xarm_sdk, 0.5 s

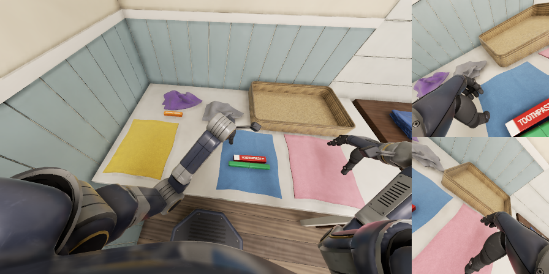R 402 -445 153, 0 0 -100, 100 -1 0, 96, tips 15 -12 123, 21 106 124, 4 106 125, -13 107 122, -28 104 102. L 477 -57 99, 1 -21 -98, -100 -2 0, 42, tips 15 -18 124, 21 -75 125, 4 -75 125, -13 -76 121, -28 -78 109. Base. Head 8 55. Camera 104 8 612, 57 8 -82, 14 -99 0
right.set_servo_cartesian([402.2, -444.6, 152.5, -180.0, -0.1, 89.5])
right.set_gripper_position(850)
right.move_thumb(15.0, -12.0, 123.1)
right.move_index(21.1, 105.7, 124.2)
right.move_middle(4.0, 106.3, 125.3)
right.move_ring(-12.5, 106.7, 121.6)
right.move_little(-28.1, 104.4, 102.2)
left.set_servo_cartesian([476.9, -57.1, 98.8, -180.0, -12.3, -88.7])
left.set_gripper_position(374)
left.move_thumb(14.7, -18.0, 124.3)
left.move_index(21.1, -75.3, 125.4)
left.move_middle(4.1, -75.1, 125.1)
left.move_ring(-12.5, -75.9, 121.5)
left.move_little(-27.9, -78.1, 109.5)
base.move(0.0, 0.0, 0.0)
head.move(7.9, 54.9)

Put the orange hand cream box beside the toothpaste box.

right.set_servo_cartesian([402.1, -444.6, 152.6, -180.0, -0.1, 89.5])
left.set_servo_cartesian([533.4, 49.2, 103.1, -180.0, -8.8, -88.6])
left.set_gripper_position(372)
left.move_thumb(14.6, -18.1, 124.3)
left.move_index(21.0, -74.7, 125.4)
left.move_middle(4.2, -74.8, 125.0)
left.move_ring(-12.5, -75.9, 121.4)
left.move_little(-27.9, -78.3, 109.4)
base.move(-0.2, 0.0, 0.0)
head.move(8.0, 54.8)
